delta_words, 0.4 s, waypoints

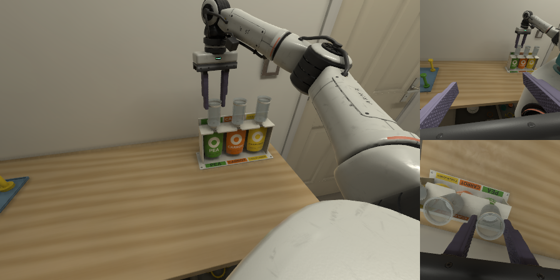R 16 249 560, 0 100 0, -94 0 -35, 51. L -253 44 -216, 1 34 94, 97 -25 7, 128. Base. Head -43 36. Camera 1369, 0 59 81, 100 0 0

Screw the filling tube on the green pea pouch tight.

R right 0 cw 11 close 6 B500500500
